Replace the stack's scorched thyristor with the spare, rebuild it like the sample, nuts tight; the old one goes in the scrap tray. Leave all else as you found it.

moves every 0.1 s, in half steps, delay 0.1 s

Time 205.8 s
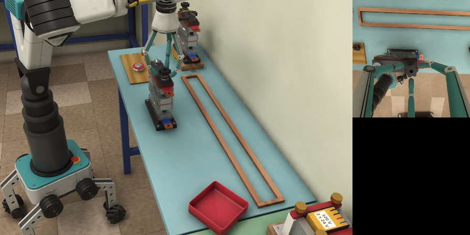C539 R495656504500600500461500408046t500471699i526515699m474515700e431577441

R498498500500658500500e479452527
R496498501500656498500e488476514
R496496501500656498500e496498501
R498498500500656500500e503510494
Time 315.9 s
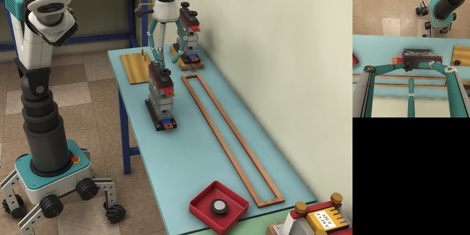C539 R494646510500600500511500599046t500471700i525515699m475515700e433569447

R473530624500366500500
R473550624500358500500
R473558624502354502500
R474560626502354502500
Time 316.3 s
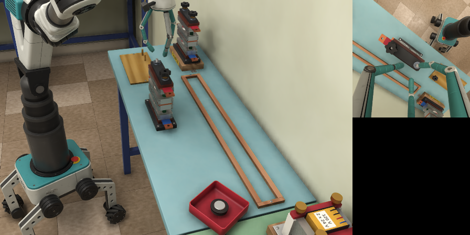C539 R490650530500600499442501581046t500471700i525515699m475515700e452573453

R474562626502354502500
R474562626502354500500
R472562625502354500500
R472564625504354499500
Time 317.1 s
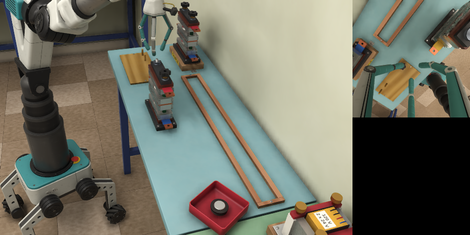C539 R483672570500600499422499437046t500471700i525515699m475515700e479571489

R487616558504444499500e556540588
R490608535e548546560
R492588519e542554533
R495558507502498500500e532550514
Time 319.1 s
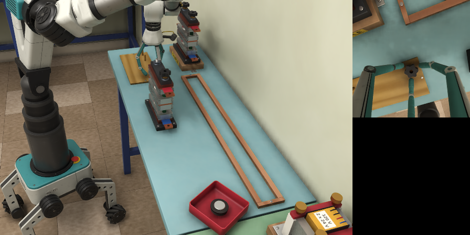C539 R481704580500600500447500415042t500473700i524514699m476514700e492583506

Rt500505500i496498500m504497500
Rt500504500i496498500m504498500
Rt500507498i491494498m509495497
Rt500515495i482489493m519489493
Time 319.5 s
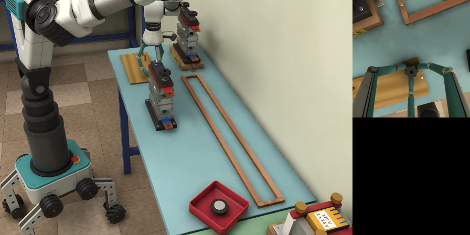C539 R481704580500600500447500415032t500478700i520512699m480511700e492583506

Rt500521492i475485489m526485489
Rt500519493i475485490
hold
hold
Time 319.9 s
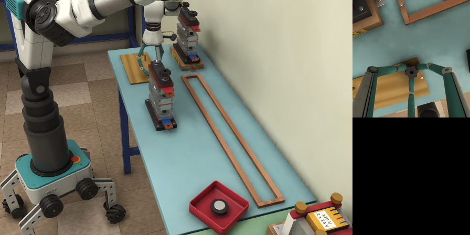C539 R481704580500600500447500415030t500480698i519512699m481511699e492583506

R498480500
R498460498
R499430492
R498408482500496500500
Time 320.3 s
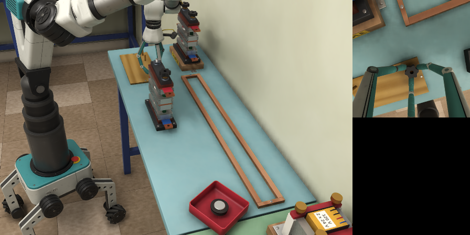C539 R482700579500600500447500415030t500480698i519512699m481511699e491581503

R500396472500480500500e474490421
R501396462500456500500
R502404451500422500500
R503412443498392500500
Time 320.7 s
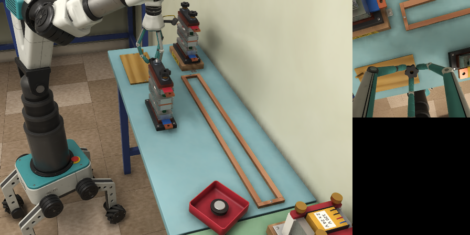C539 R482683574500600501465501406030t500480698i519512699m481511699e486580490

R504422435498374500500
R505428429498366500500e479556402
R505434425500362500500e477566402
R506436423500362500500e478574408
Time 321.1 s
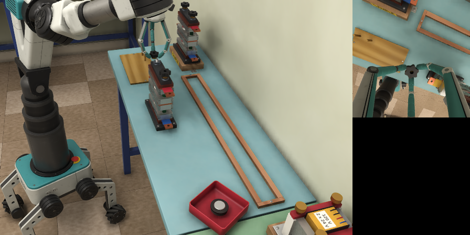C539 R483671563500600501536501407030t500480698i519512699m481511699e482587474

R506438421500362500500
R506438421498362498500
R506438421498360498500
R504438421498360498500t500517495i475485490
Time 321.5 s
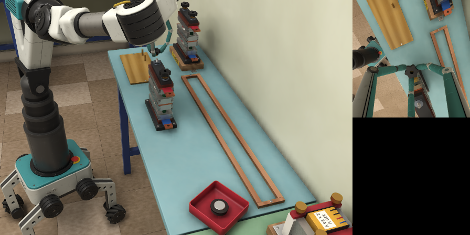C539 R485662550500600501591500458030t500480698i519512699m481511699e478598461

R504438421498360500500
R506440421498362500500
R506448421498368500500
R505462425498380500500
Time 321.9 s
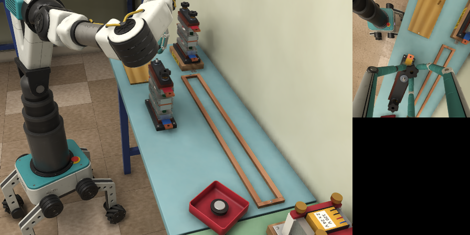C539 R486652536500600501594500533030t500480698i519512699m481511699e474608453

R503490443498416500500
R500512468498452500500
R498520488
hold
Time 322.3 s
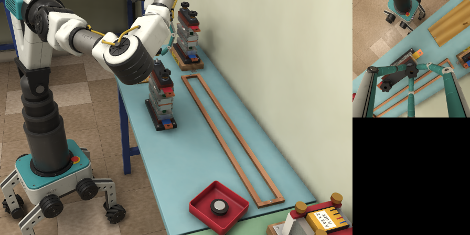C539 R487652529500600501576500565030t500480698i519512699m481511699e472616450

hold
hold
hold
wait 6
Re491504495
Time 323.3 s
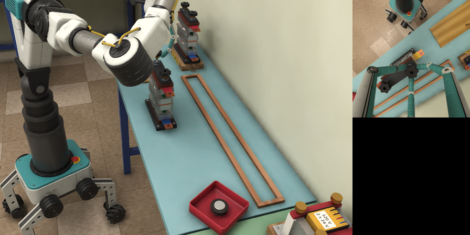C539 R487653529500600500575500566030t500480698i519512699m481511699e472616450

Ri474485489m526486489
Re489496491
Re489494489
Re489492491
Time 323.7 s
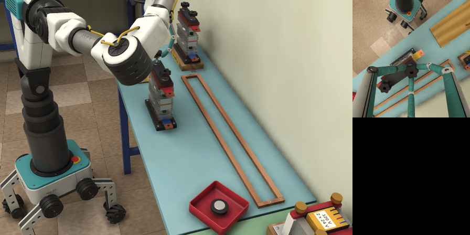C539 R487653529500600500575500566030t500480698i519512699m481511699e471614449

Re489492491
Re487488490
Re482482488
Re478474489
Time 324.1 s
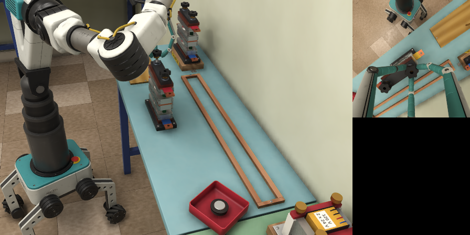C539 R487653529500600500575500566030t500480698i519512699m481511699e468609448

Re472464485
Re468454490
R498498500e468458488
R498504500e481482490
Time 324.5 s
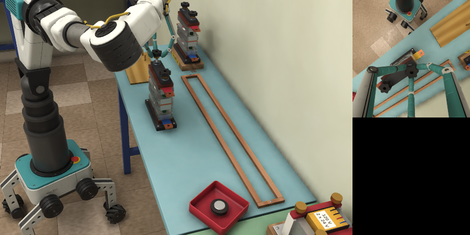C539 R487653529500600500575500566030t500480698i519512699m481511699e463600446

R500510500e491504491
R500516500
R500514500500518498500t500516496i474484489m525485490e493506493
R498508500500562500500e479476495
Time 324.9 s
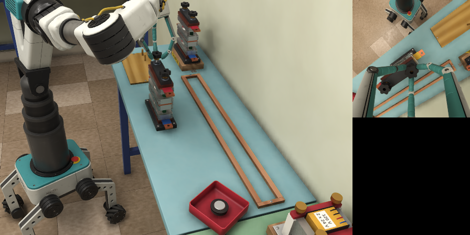C539 R487655528500600500576500566030t500480698i519512699m481511699e462600445

R496502501500604500500e465450496
R494498501500636500500
R496498501500650500500
R496498501500656500500t500517495i473486489e462442505
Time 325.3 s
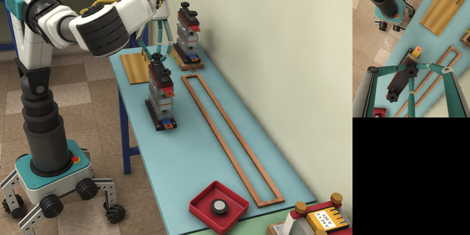C539 R487656529500600500599500516030t500479699i519511699m482511699e456590446

R496498501500658500500
R496498501500658500500
R496498501500658500500e450422522
R496498501500658500500
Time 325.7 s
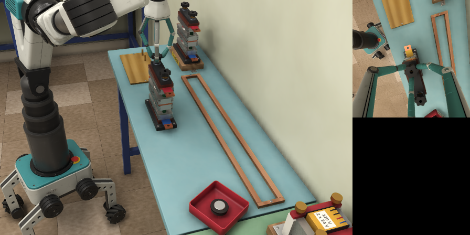C539 R487656529500600500575500434030t500479699i519511699m482511699e449579448

R496498501500658500500
R496498501500658500500i472487489m523484490
R496498501500658500500e466446531
R496498499498658500500e486478514
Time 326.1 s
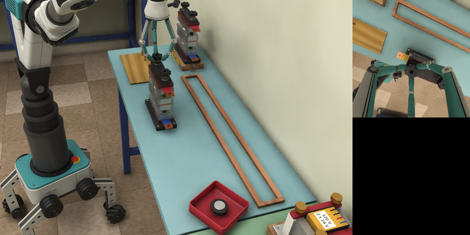C539 R487656529500600501497501400030t500479699i519511699m482510699e441565454

R496498499500658500500e496498501
R496498499500658500500e502504498
R496498501500656500500e502502498
R496498501500656500500e502502500
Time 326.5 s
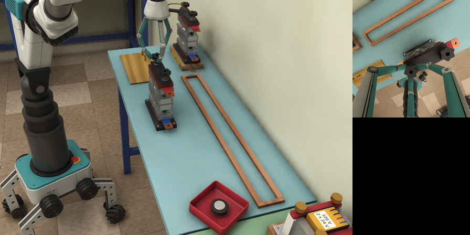C539 R487656529500600501421500439030t500478699i518511698m481509699e440564455

R496498501500656500500e504504499
R496498501500658500500e502504498
R496498501500658500500i475487489m525487490e507510495
R496498501500658500500e507510495
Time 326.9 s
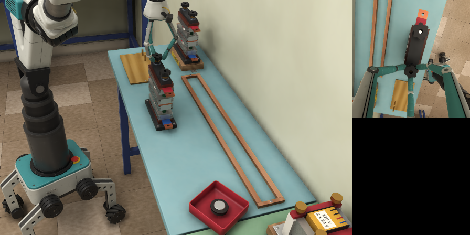C539 R487656529500600500402500522030t500478699i518511698m480509699e440564455

R496498501500658502500e506508497
R496498501500658502500e502502500
R496498501500658500500e495492507
R496498501500658500500e495490507
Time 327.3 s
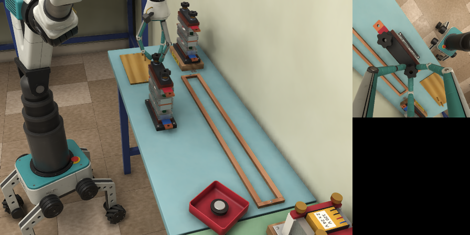C539 R487657529500600500455500589030t500478699i518511698m480510699e440564455

R496498499500644500500t500512497i484491494m517491494e488480514
R496498499500600500500t500503499i496498499m504498499
R496498499500540500500t500499500i501500500m499500500
R496498501500464500500t500498500
